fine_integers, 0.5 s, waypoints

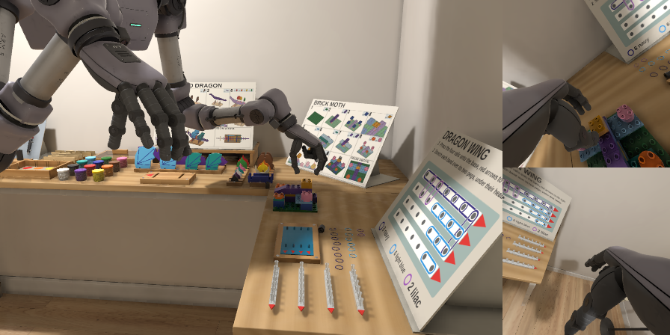R 451 -330 308, 0 0 -100, 100 0 0, 96, tips 15 -12 123, 26 105 124, 5 106 125, -16 106 122, -40 102 103. L 417 377 105, 1 1 -100, -93 -37 -1, 41, tips 15 -19 124, 23 -75 125, 5 -75 125, -11 -40 66, -27 -38 59. Base. Camera 838 -745 414, -46 85 -25, 88 48 -1
45058,-33004,30759,22178,22198,33,9600,1501,-1208,12305,2592,10547,12442,500,10636,12531,-1610,10622,12173,-3973,10204,10317,41734,37660,10509,-25962,17551,-37,4117,1522,-1885,12415,2299,-7482,12545,500,-7522,12513,-1129,-3983,6578,-2709,-3778,5890,0,0,0

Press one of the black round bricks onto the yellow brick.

45055,-33017,30753,22176,22195,27,9600,1499,-1201,12307,2591,10539,12445,500,10631,12533,-1610,10615,12175,-3972,10200,10320,41745,37646,10652,-25997,17534,-22,5164,1470,-67,12571,2452,-9414,12705,500,-5180,10397,-1130,-3983,6593,-2713,-3777,5898,11,9,0
